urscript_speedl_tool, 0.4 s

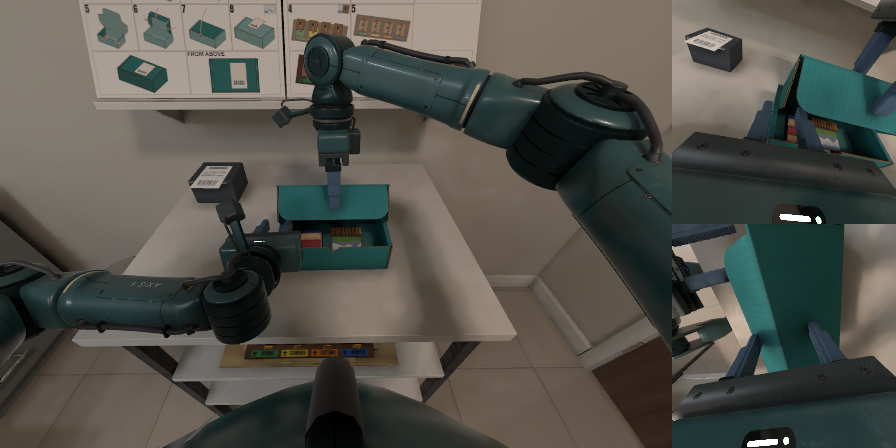R -4 269 390, 1 99 -13, -3 13 99, 66. L -110 311 341, -2 30 95, 100 -4 3, 32. Base. Head 0 42. Camera 435, 0 67 74, 100 0 0

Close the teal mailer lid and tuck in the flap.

speedl(in_tool([-0.001, -0.004, 0.033, -0.53, -0.02, 0.01]), a=5) # right
rq_move(155) # right
speedl(in_tool([0.079, -0.181, -0.007, -0.31, -0.86, 0.28]), a=5) # left
rq_move(180) # left
set_base([0.000, 0.000, 0.000])
set_head([0.00, 0.00])
